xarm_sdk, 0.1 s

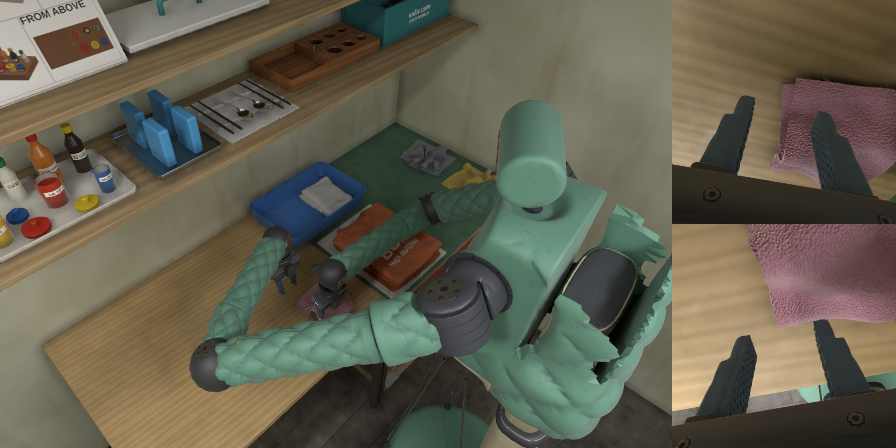R 523 121 100, 10 -1 -99, -8 -100 0, 45. L 683 138 115, -14 0 -99, -5 -100 1, 44. Base. Camera -99 831 1440, 45 -55 -71, -77 -64 0
right.set_servo_cartesian([522.6, 121.3, 99.8, -179.9, -5.9, -4.7])
right.set_gripper_position(344)
left.set_servo_cartesian([682.9, 138.3, 115.4, 179.5, 8.1, -3.0])
left.set_gripper_position(340)
base.move(0.0, 0.0, 0.0)

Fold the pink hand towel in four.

right.set_servo_cartesian([520.5, 125.1, 96.8, -179.9, -6.0, -4.8])
left.set_servo_cartesian([680.9, 134.0, 112.4, 179.6, 8.0, -4.4])
base.move(0.0, 0.2, 0.0)
